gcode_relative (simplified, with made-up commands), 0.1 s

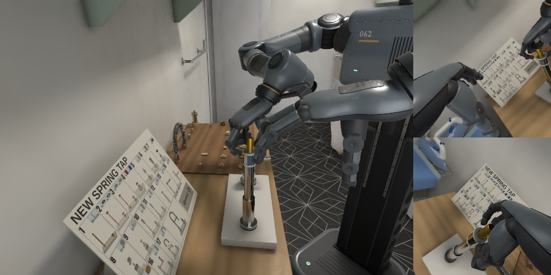R 619 -44 266, 2 7 -100, 95 -31 0, 24, tips 17 18 108, 26 74 109, 6 44 75, -13 40 67. L 717 189 386, 15 -21 -97, -55 79 -26, 96, tips 17 13 122, 29 -106 123, 6 -107 125, -18 -107 121. Base. Camera 983 374 570, -46 -78 -42, -85 53 -6

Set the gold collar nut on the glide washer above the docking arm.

T1 G91 G1 X-1.5 Y-4.1 Z5.8 A0.0 B0.0 C0.0 S24.6
